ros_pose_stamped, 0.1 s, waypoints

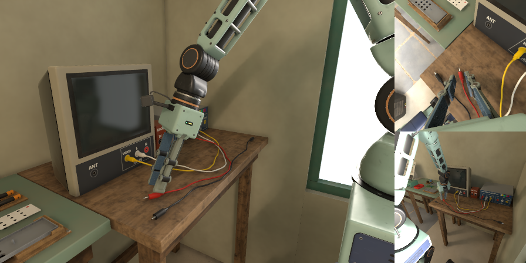R 471 144 46, 18 34 -92, 89 -46 0, 28. Camera 106 510 318, 55 -78 -29, -82 -57 0
pose: {position: {x: 0.4710, y: 0.1439, z: 0.0458}, orientation: {x: -0.839, y: -0.508, z: -0.166, w: 0.101}}
gripper: {position: 0.0276}

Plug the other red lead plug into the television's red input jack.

pose: {position: {x: 0.4740, y: 0.1464, z: 0.0349}, orientation: {x: -0.847, y: -0.495, z: -0.165, w: 0.099}}
